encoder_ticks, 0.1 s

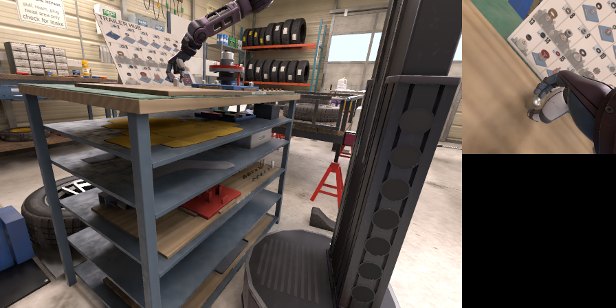R joints 68 19 -106 50 47 -36 67, 645 -128 900, 0 0 -100, 100 -8 0, 31, tips 12 18 104, 20 61 105, 5 61 105, -8 33 56, -18 33 50. Torso joints 823. Base. Camera 131 707 891, 28 -91 -30, -95 -31 5
2819,2262,847,2616,2582,1635,2816,31,12,18,104,20,61,105,5,61,105,-8,33,56,-18,33,50,823,0,0,2048

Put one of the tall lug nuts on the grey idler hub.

2819,2262,847,2618,2578,1635,2820,24,12,23,104,20,56,105,5,56,105,-8,34,55,-18,33,49,823,0,0,2048
